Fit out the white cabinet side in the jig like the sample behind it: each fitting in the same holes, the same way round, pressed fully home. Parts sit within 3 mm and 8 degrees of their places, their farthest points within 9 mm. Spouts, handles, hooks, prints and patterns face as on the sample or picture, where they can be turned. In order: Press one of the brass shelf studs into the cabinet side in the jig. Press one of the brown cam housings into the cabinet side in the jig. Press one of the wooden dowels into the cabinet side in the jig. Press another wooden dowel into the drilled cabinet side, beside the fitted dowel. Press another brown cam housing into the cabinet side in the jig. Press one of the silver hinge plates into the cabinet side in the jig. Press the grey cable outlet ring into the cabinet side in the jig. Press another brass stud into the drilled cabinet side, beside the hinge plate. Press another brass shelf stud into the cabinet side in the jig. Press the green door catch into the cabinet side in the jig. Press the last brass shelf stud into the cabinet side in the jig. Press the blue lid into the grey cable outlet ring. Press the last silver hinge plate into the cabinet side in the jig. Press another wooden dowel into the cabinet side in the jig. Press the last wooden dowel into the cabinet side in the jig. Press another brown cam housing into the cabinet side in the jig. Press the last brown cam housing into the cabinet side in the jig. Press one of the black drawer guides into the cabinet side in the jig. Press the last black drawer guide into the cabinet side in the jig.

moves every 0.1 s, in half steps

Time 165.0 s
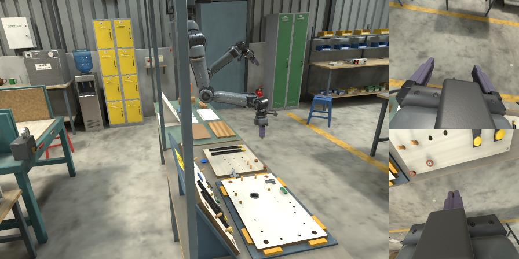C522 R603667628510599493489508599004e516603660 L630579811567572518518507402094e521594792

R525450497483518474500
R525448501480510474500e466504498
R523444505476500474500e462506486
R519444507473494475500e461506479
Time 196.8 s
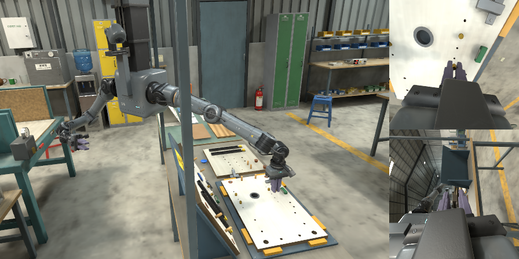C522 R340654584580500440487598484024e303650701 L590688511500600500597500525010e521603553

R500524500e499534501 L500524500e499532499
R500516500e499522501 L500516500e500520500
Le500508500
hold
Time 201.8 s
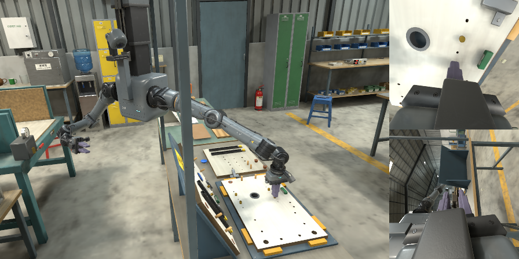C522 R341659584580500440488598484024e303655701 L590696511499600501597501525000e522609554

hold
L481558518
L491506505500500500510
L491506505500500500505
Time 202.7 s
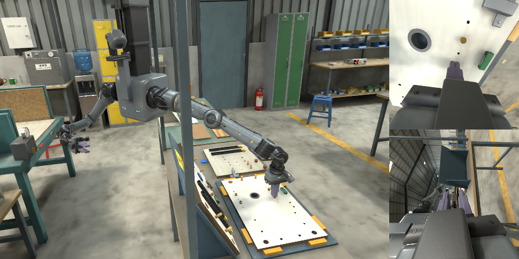C522 R340658584580500440488598484024e303656701 L589696512499600501597501525000e522609553

R499484501e500480500 L497488503e501482501
R500472500e500468500 L499472501e501470501
R501462499e500462500 L501460499e500462500
R500452500e500458500 L501450499e499456499
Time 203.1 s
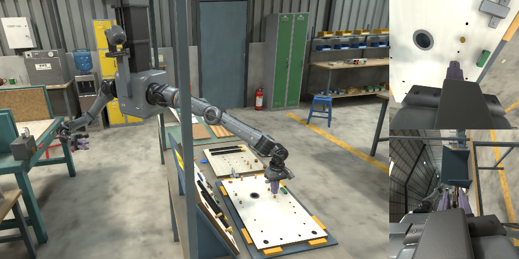C522 R340653584580500440488598484024e303649701 L589692512499600501597501525000e522603554

R500450500e500458500 L500448500e499456499
R500454500e500458500 L500452500e500456500
R500458500e500458500 L500458500e500458500
R500460500e500458500 L500460500e500458500
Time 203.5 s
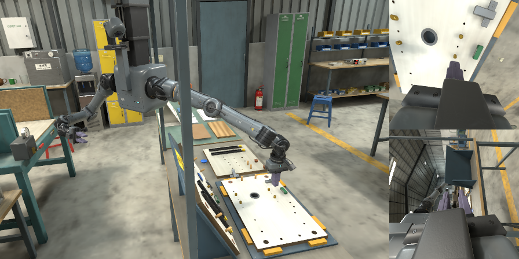C522 R340641584580500440487598484024e303640701 L589679512499600501597501525000e521593553

R500460500e500458500 L499460501e500458500
R500460500e500458500 L499460501e500458500
R500460500e500458500 L500460500e500460500
R499460501e500458500 L500460500e500460500
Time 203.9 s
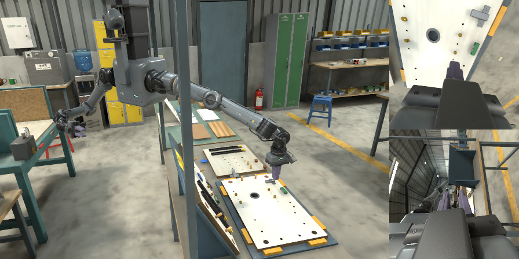C522 R340633584580500440487598484024e303631701 L589671512499600501597501525000e521584553

R499460501e500458500 L500460500e500458500
R500458500e500458500 L500458500e500458500
R500460500e500460500 L500460500e500458500
R500462500e500460500 L500462500e501460501
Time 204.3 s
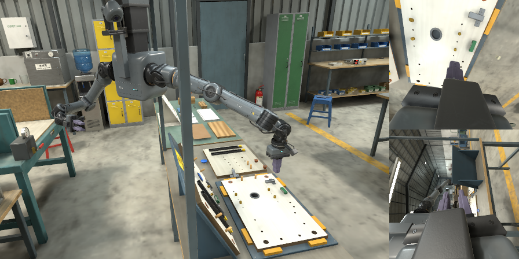C522 R340623585580500440487598484024e303621701 L589661512499600501597501525000e521575553

R500460500e500460500 L500460500e500460500
R500460500e500460500 L500460500e500460500
R499466499e501460499 L500466500e501462501
R500476500e501464499 L500476500e500468503
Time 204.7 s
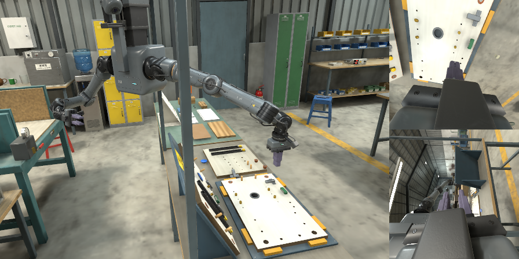C522 R340615584580500440487598484024e303612701 L589653512499600501597501525000e522566553

R500488500e500480500 L500488500e499482501
hold
hold
hold
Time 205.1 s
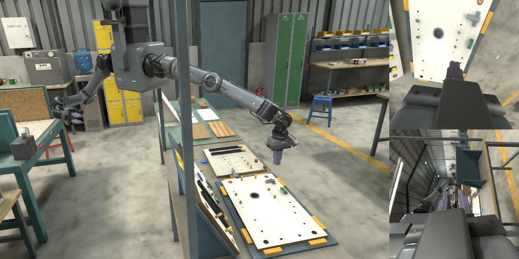C522 R340613584580500440488598484024e303610701 L589651512499600501597501525000e522564554

L500498500
L500498500500500500540
L496500501503498500540
L489500502509498497540
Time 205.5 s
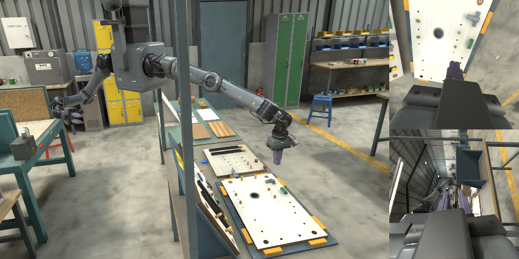C522 R340613584580500440487598484024e303610701 L589651512499600501597501526000e522563553

L479506506513496493540
L473514509517494489540
L466522513523494487540e493440484
L454532527525488485533e491438484
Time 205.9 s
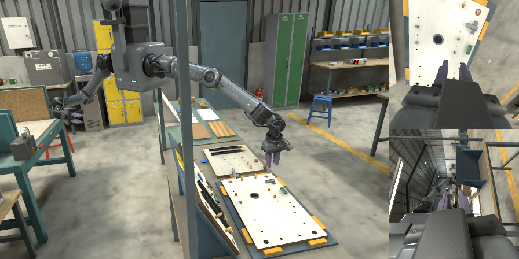C522 R340613584580500440487598484024e303610701 L583654514506599515595490529037e521555551

L442536541522482482500e493466487
L445534541516484485500
L453526538509486489500
L462522538506486489500
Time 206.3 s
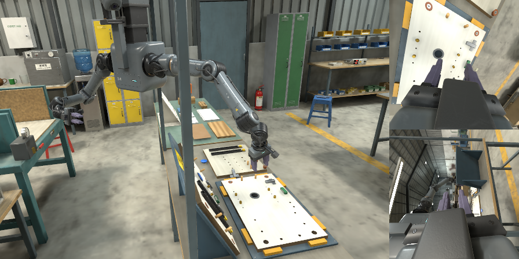C522 R340613584580500440487598484024e303609701 L573661521514595527590476537056e519548549

L457524545505482490500
L446532559503478489500
L440534573500474489500
L438532577498474489500
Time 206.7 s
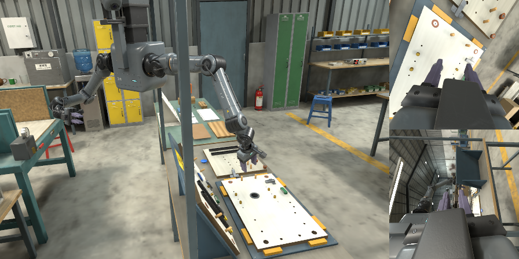C522 R340613584580500440487598484024e303609701 L560668535518593532579467551056e519541549

L439530579496474490500
L442530579493472493500
L444530580492472494500
L445528582490472495500
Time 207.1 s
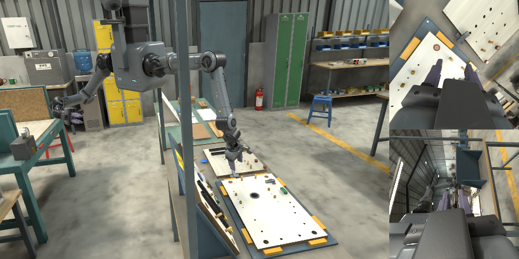C522 R340613584580500440487598484024e303609701 L549674550518593532567465566056e519538549

L445526582489472497500
L446526583489472497500
L448526585487472498500
L448526585486472500500
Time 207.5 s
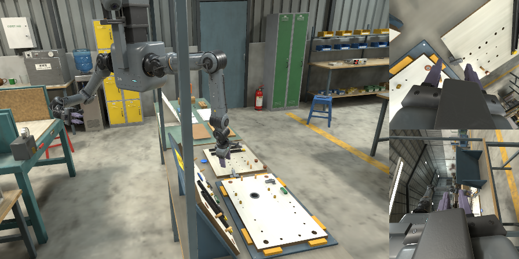C522 R340613584580500440487598484024e303609701 L537680568514595527550470581056e520539550

L451524585486472500500
L449522586487470501500
L451522585486470502500
L452522586486472502500
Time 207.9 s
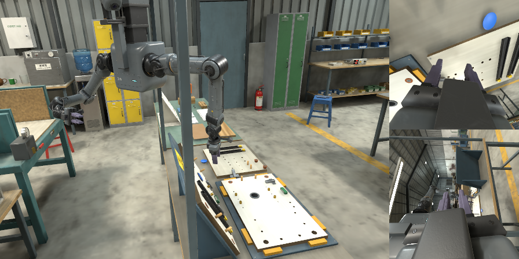C522 R340613584580500440487598484024e303609701 L524686590508598518527480594056e522546552

L452522586484472504500
L452522586483472505500
L452522586484472504500
L453520585484470504500
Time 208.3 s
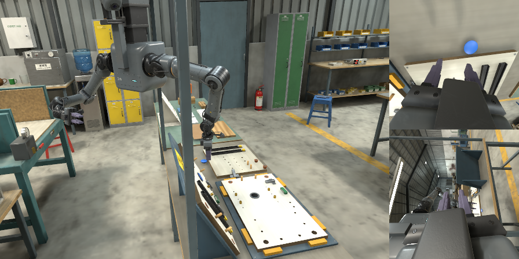C522 R340613584580500440487598484024e303609701 L515690607503600509509491599056e525561558

L461520569486476505500
L476520547490484504500
L487516521493492501500
L494508505
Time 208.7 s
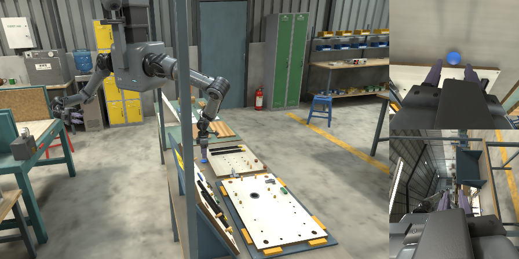C522 R340613585580501440487598484024e303609701 L508695620500600500493500600056e527574567

L500502500500500500500
hold
hold
L499500499
hold
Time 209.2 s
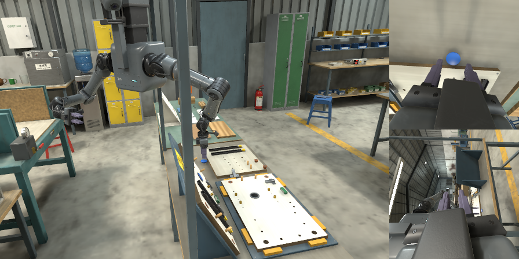C522 R340613584580500440487598484024e303609701 L508695620500600500493500600056e527574567

hold
hold
L500518497
L500536497
L499542499500498500500
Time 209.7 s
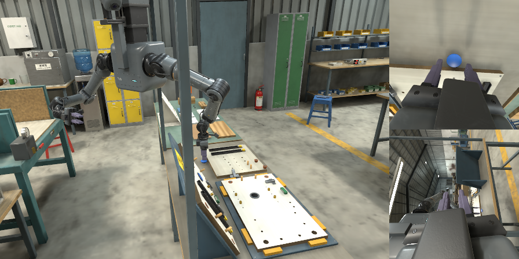C522 R340613584580500440487598484024e303609701 L508699620500600500493500600056e526577568

L500536500
L500522500
hold
hold
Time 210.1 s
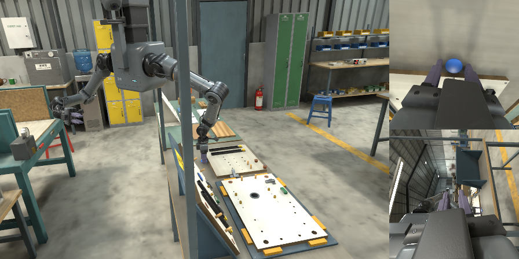C522 R340613584580500440487598484024e303609701 L508704620500600500492500600056e526580570

L500498500500500500460
L500500500500500500460
L500500500500500500460
L500500500500500500460
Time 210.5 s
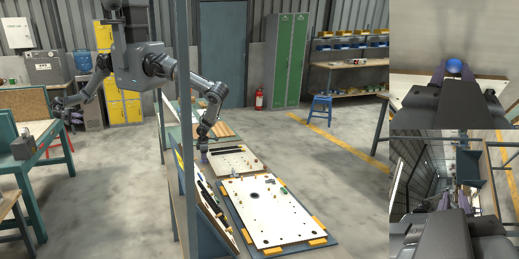C522 R340613584580500440487598484024e303609701 L508704620500600500492500600040e526580570

L500500500500500500490
L500500500500500500490
L500500500500500500490
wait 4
L502480496
L506458489500502500500
